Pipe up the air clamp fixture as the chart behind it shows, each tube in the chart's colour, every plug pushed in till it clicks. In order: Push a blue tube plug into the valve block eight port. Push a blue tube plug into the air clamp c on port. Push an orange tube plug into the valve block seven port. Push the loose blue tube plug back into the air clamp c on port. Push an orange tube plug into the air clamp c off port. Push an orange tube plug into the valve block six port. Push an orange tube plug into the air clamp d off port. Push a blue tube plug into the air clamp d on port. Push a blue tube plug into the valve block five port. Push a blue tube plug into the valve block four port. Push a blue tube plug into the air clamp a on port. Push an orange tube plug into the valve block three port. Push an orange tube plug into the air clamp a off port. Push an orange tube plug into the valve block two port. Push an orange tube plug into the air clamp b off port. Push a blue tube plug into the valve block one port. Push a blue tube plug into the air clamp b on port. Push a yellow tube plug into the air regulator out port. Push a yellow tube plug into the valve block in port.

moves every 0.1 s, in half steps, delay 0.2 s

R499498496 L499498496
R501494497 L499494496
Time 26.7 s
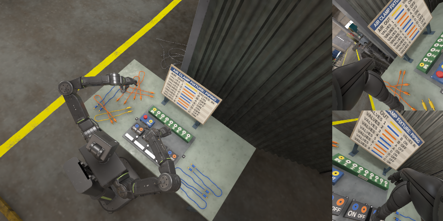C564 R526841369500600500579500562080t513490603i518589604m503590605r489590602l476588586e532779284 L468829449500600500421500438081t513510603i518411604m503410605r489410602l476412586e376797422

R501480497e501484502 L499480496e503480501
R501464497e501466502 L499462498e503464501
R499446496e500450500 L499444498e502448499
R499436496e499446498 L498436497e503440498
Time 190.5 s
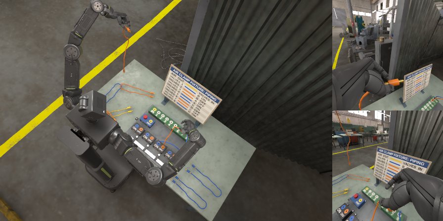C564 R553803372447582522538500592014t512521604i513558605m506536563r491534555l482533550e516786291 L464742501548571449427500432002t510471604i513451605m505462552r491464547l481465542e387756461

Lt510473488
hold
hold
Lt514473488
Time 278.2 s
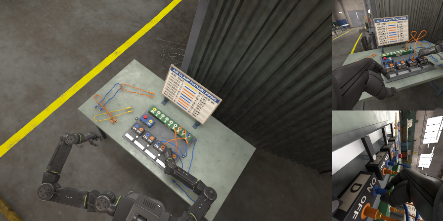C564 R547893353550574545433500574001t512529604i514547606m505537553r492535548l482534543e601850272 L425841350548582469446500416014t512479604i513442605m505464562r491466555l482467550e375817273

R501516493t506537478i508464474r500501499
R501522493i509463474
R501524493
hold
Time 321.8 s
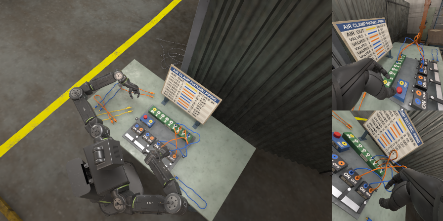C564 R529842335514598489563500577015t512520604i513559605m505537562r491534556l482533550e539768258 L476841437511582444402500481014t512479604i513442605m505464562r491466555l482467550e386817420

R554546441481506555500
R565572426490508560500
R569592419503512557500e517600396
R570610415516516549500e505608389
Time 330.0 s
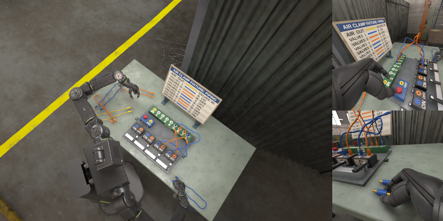C564 R558911299445569546564500577004t513527605i513551606m505536562r492534555l482533550e528841214 L476841437511582444402500481014t512479604i513442605m505464562r491466555l482467550e386817420

Rm500500497l501500498
Rr500500498l501500498
R499496498m500500497r500500498l500500498
R498494499r500500498l500500498
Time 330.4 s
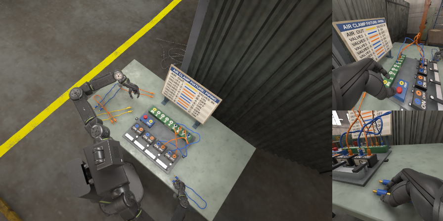C564 R558911299445569546564500577001t513529604i514550605m505537559r492534552l483533547e528841214 L476841437511582444402500481014t512479604i513442605m505464562r491466555l482467550e386817420

R498492499
Rm500500498r500500498l500501498
hold
hold
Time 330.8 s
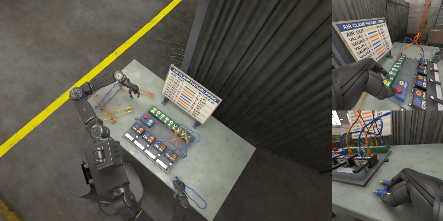C564 R558911299445570546564500577001t513529604i514550605m505537556r492534550l483533545e528840214 L476841437511582444402500481014t512479604i513442605m505464562r491466555l482467550e386817420

Rm500500498r499501498l500501499
hold
R501496498 L499496498
R501486498e498490501 L499484498e502484501
R499470498e496474501 L499468498e502468501
R498452499m500501499r500501499l500501500e498456501 L498452499e500450500
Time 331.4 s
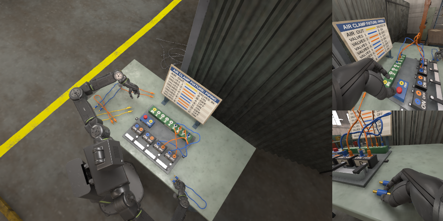C564 R558910299445569546564500577001t512529604i514550605m505537553r491535548l482534543e528840214 L476841437511582444402500481014t512479604i513442605m505464562r491466555l482467550e386817420

R498438499e499442498 L496438499e502442501
R498432499e501438496 L498432499e501440502
R499436498e499442496 L499436498e501446502
R499442498e501446498 L499442498e502448501
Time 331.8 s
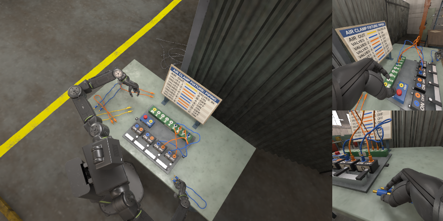C564 R558904299445569546564500577002t512529604i514550605m505538553r491535547l482535543e527834214 L476834437511582444402500481014t512479604i513442605m505464562r491466555l482467550e386811420

R499446498e500448500 L499446498e502450501
R499446498e500448500 L499446498e502446501
R499448498e500448500 L499448498e502448501
R499450498e499450502 L499450498e500448500
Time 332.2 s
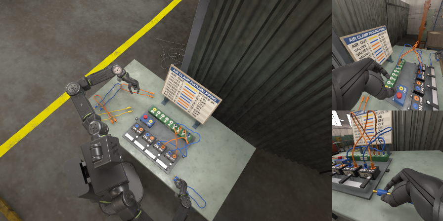C564 R558894299445569546564500577002t512529604i514550605m505538552r491535547l482535543e528825213 L476824437511582444402500481014t512479604i513442605m505464562r491466555l482467550e386802420

R498452499e501450504 L499450498e500446500
R498458499e500454506 L496458499e498446499
R498472499 L496470499e500460500
hold
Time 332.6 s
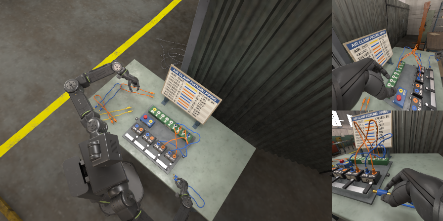C564 R558884299445569546564500577002t512529604i514550605m505538552r491535547l482535543e527816213 L476815437511582444402500481014t512479604i513442605m505464562r491466555l482467550e386793420

L499494498
hold
hold
hold
R512482502500504500500
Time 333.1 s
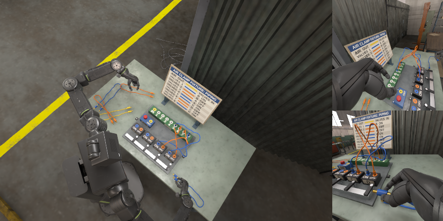C564 R558882299445569546564500577002t512529604i514550605m505538552r491535547l482535543e527812214 L476812437511582444402500481014t512479604i513442605m505464562r491466555l482467550e386788420

R529464507501508502500
R554440514503514503500
R571424520505518506500
R583412523506522506500
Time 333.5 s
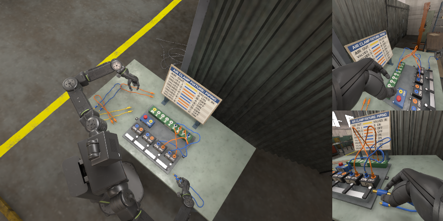C564 R561879300446569548566500575002t512529604i514550605m505538552r491535547l482535543e528811214 L476812437511582444402500481014t512479604i513442605m505464562r491466555l482467550e386788420

R587406524506524506500
R587404524507524504500
R587404522507522504500t505526487r500501500
R587404522509522505500e528470523
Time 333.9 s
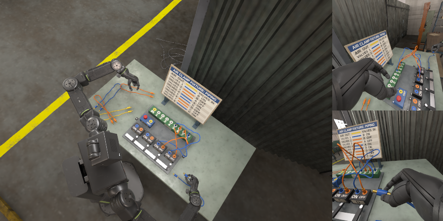C564 R575865304450565556575500566002t512529604i514550605m505538552r491535547l482535543e531808216 L476812437511582444402500481014t512479604i513442605m505464562r491466555l482467550e386788420

R587404524509524505500
R583400523509524505500
R577394521509524505500
R566386518509524505500
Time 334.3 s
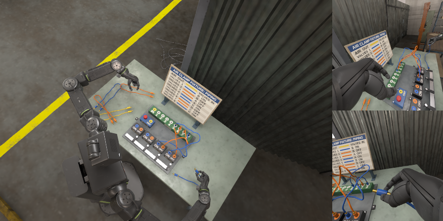C564 R590849309456561565583500556002t513529604i514550605m505538552r491536547l482535543e536803219 L476812437511582444402500481014t512479604i513442605m505464562r491466555l482467550e386788420

R552380516510526503500
R538374512510526503500e509442497
R525370508510524503500
R515366505511524504500
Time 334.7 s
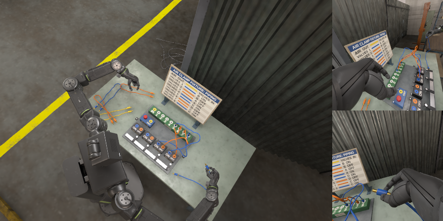C564 R601830312464557574590500544002t513529604i514550605m505538552r491536547l482535543e539797222 L476812437511582444402500481014t512479604i513442605m505464562r491466555l482467550e386788420

R505366504511522504500
R501366502511522504500
R499364502511522504500
R499364502511522504500
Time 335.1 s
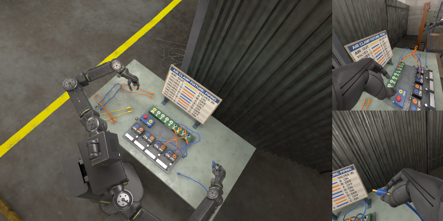C564 R604808314473551581595500532002t513529604i514550605m505538552r491536547l482535543e539787220 L476812437511582444402500481014t512479604i513442605m505464562r491466555l482467550e386789420

R499366502510522501500e496442499
R497366503510522501500
R497366503510522501500
R498364501512522502500
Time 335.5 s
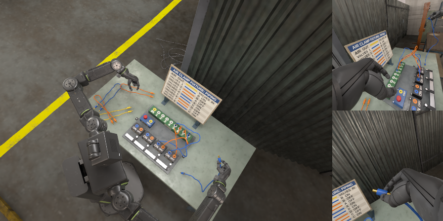C564 R605786315483546587598500519002t513530604i514550605m505538552r491536547l482535543e538778218 L476812437511582444402500481014t512479604i513442605m505464562r491466555l482467550e386788420

R499364502512522502500
R499366502512522502500e499446516
R499366504511522499500
R494366505511520499500
